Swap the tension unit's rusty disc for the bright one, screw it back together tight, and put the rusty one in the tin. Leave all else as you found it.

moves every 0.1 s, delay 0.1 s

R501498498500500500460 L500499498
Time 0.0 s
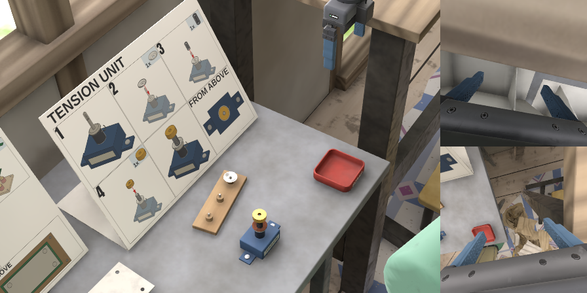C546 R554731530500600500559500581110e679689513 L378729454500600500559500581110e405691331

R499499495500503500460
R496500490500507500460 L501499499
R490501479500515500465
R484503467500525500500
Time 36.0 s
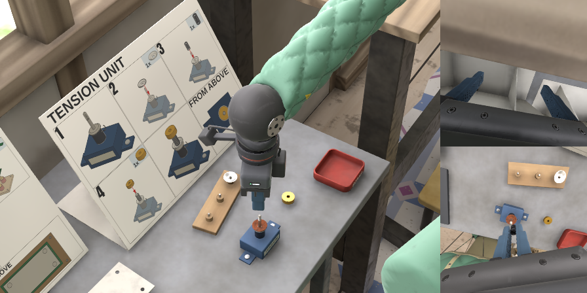C546 R508748451500600500513500599011e605661524 L378729454500600500559500581110e405691331

R499502546500503500500
R499509548501503500500
R499521536501502500500
R500533522e499523511
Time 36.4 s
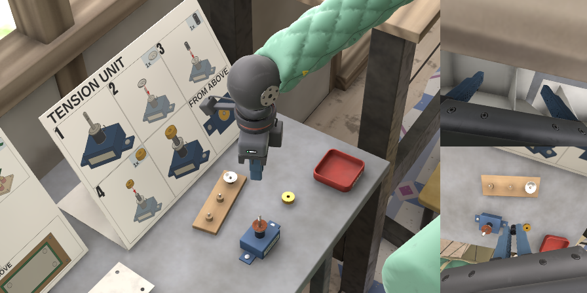C546 R508750470500600499517501599011e616669528 L378729454500600500559500581110e405691331

R500539508501501500500e489520510
R500539502
R500530499
R501521498
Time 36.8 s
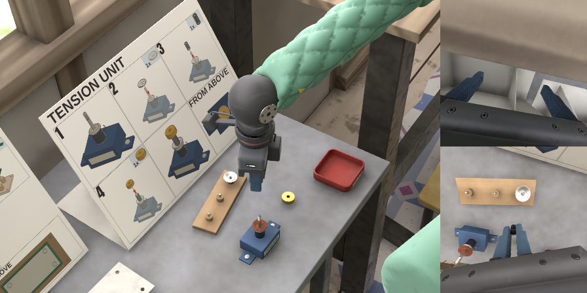C546 R508767474501600500518500598011e615677532 L378729454500600500559500581110e405691331

R501513498
R501509498
R500504499
hold
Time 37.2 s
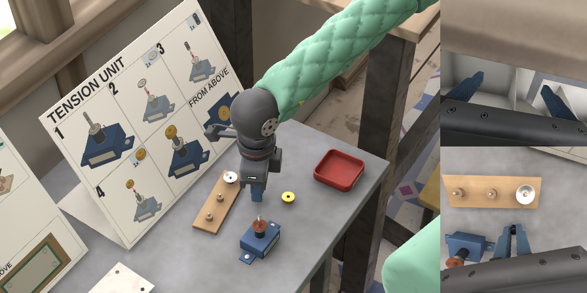C546 R508772474500600500518500598011e613679532 L378729454500600500559500581110e405691331

hold
hold
R500499499500500500515
hold
hold
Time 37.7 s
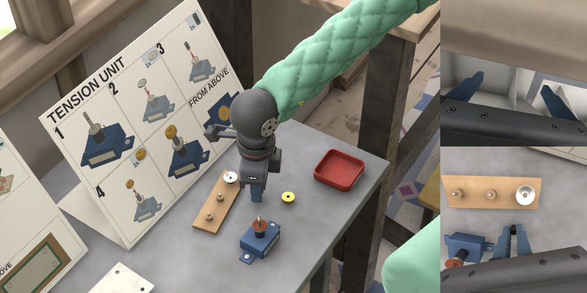C546 R508772474500600500518500598023e613679533 L378729454500600500559500581110e405691331

hold
R501495498
R501489498
R500479499e501497499
R500467499e504494497
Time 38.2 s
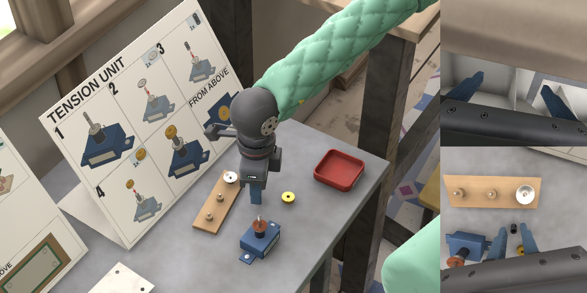C546 R508771474500600500518500598026e614678532 L378729454500600500559500581110e405691331

R500458497e505489495
R500454495e504486494
R501462484500501500516
R501478467500502500500
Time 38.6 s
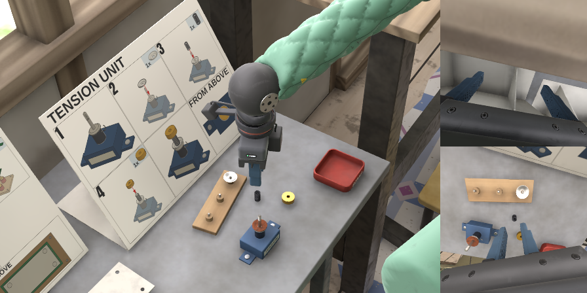C546 R508755474500600500518500598026e618674530 L378729454500600500559500581110e405691331

R501491454500502500500
R501497449500502500500
R502504457500503500500e466485492
R502514469e469495497
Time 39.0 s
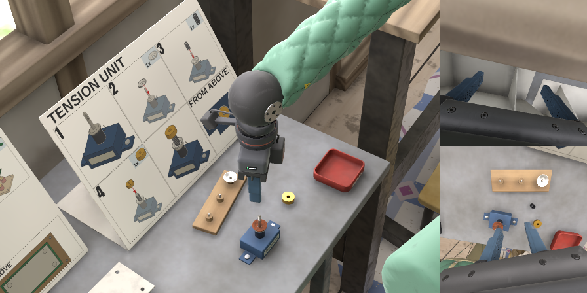C546 R508750457500600500521500598042e609664525 L378729454500600500559500581110e405691331

R501522483e475504501
R501525493e480509504
R501522498
R501516499
